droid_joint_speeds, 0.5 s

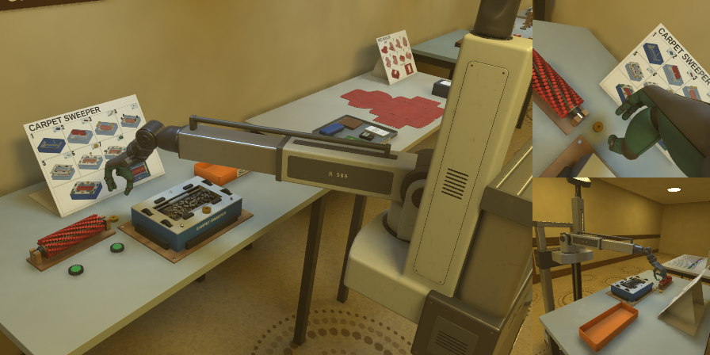R joints -19 87 256 -6 -50 10, 850 284 112, 1 1 -100, 98 21 1, 37, tips 15 21 122, 24 73 123, 6 74 123, -9 31 78, -18 32 70. Torso joints 710. Base. Camera -285 1101 912, 52 -71 -48, -78 -62 8

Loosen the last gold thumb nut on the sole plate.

[-0.15, 0.01, -0.085, -0.84, -0.54, 1.65, 0.61, -0.001, -0.004, 0.001, 0.000, -0.001, 0.000, 0.000, 0.000, 0.000, 0.000, 0.000, 0.002, -0.001, 0.000, 0.002, 0.000, 0.000, 0.000, 0.000]
